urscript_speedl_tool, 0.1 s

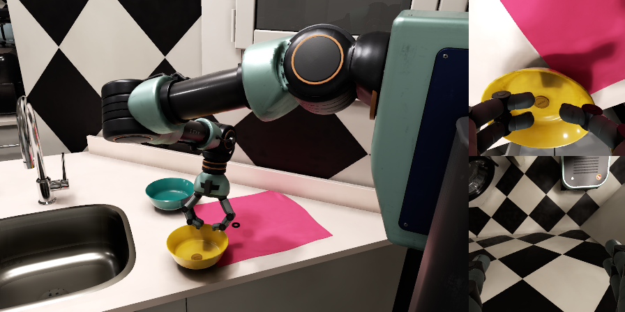R 804 329 584, 0 100 0, -92 0 40, 126, tips 0 -75 146, 12 74 147, -12 74 147. L -58 559 816, -10 96 -25, 97 4 -25, 24, tips 0 21 130, 12 -20 130, -12 -20 131. Camera 627, 1 40 92, 100 -2 0

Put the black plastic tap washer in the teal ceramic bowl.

speedl(in_tool([0.000, 0.000, 0.000, 0.00, 0.00, 0.00]), a=5) # right
rq_move(0) # right
set_thumb([0.000, 0.000, 0.000]) # right
set_index([0.000, 0.000, 0.000]) # right
set_middle([0.000, 0.000, 0.000]) # right
speedl(in_tool([0.193, 0.069, -0.044, -0.09, 0.44, -0.25]), a=5) # left
rq_move(206) # left
set_thumb([0.000, 0.000, 0.000]) # left
set_index([0.000, 0.000, 0.000]) # left
set_middle([0.000, 0.000, 0.000]) # left
